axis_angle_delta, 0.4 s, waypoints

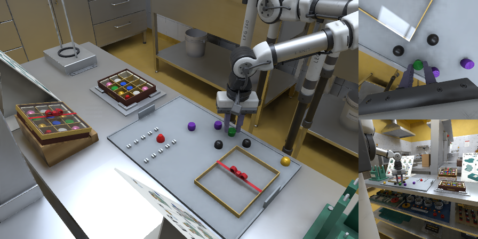R 607 94 35, 0 0 -100, 66 -75 0, 25. Camera 1209 397 604, -59 -50 -63, -66 75 1

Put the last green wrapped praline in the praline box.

position: 0.0 -0.9 3.9; rotation: 0.20 0.37 0.91 0.1; gripper: 2.3
